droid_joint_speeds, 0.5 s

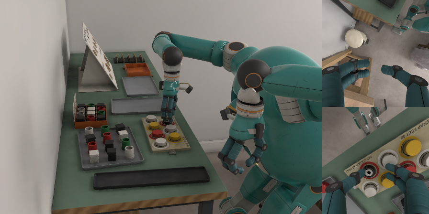R joints 103 65 -63 131 97 -93 29, 374 -129 59, 1 1 -100, 48 88 1, 45, tips 0 -32 145, 12 30 146, -12 30 146. L joints 94 127 -56 124 -61 93 -133, 322 428 169, 0 0 -100, -93 -36 0, 22, tips 0 20 129, 12 -19 131, -12 -19 131. Torso joints 399. Base. Camera 665 1119 651, -18 -90 -40, -98 19 2

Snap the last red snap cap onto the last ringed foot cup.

[-0.31, 0.90, 0.14, 0.21, 0.12, 0.22, -0.95, 0.64, 0.000, 0.000, 0.000, 0.000, 0.000, 0.000, 0.000, 0.000, 0.000, 0.00, 0.00, -0.01, 0.00, 0.00, -0.01, 0.00, 0.82, 0.000, 0.000, 0.000, 0.000, 0.000, 0.000, 0.000, 0.000, 0.000, 0.001, 0.000, 0.000, 0.000]
